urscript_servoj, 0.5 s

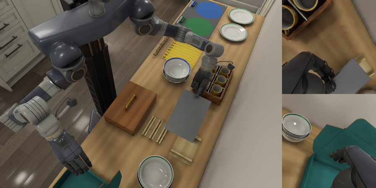R joints 90 76 -46 112 82 -100 12, 376 -401 1128, 0 0 -100, 100 0 0, 96, tips 15 -12 123, 21 106 124, 4 106 125, -13 107 122, -28 104 102. L joints 63 60 -66 95 88 -89 129, 499 189 1010, 27 -92 -28, 4 -28 96, 0, tips 16 -39 124, 23 -55 124, 6 -51 125, -10 -41 57, -22 -41 51. Torso joints 587. Base. Camera 690 -391 1877, -38 38 -84, 70 72 0
servoj([1.5626, 1.3213, -0.7962, 1.9534, 1.4228, -1.7498, 0.2130]) # right
rq_move(0) # right
set_thumb([0.015, -0.012, 0.123]) # right
set_index([0.021, 0.106, 0.124]) # right
set_middle([0.004, 0.106, 0.125]) # right
set_ring([-0.013, 0.107, 0.122]) # right
set_little([-0.028, 0.104, 0.102]) # right
servoj([1.1021, 1.0541, -1.1543, 1.6497, 1.5370, -1.5520, 2.2567]) # left
rq_move(255) # left
set_thumb([0.016, -0.039, 0.124]) # left
set_index([0.023, -0.055, 0.124]) # left
set_middle([0.006, -0.051, 0.125]) # left
set_ring([-0.010, -0.041, 0.057]) # left
set_little([-0.022, -0.041, 0.051]) # left
set_torso([0.587])
set_base([0.000, 0.000, 0.0000])

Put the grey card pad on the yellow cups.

servoj([1.5606, 1.3211, -0.7985, 1.9525, 1.4201, -1.7485, 0.2133]) # right
servoj([1.4423, 1.0789, -1.0911, 1.6158, 1.6477, -1.7665, 1.9200]) # left
set_thumb([0.016, -0.054, 0.119]) # left
set_index([0.023, -0.048, 0.122]) # left
set_middle([0.005, -0.043, 0.121]) # left
set_ring([-0.010, -0.042, 0.057]) # left
set_little([-0.021, -0.041, 0.051]) # left
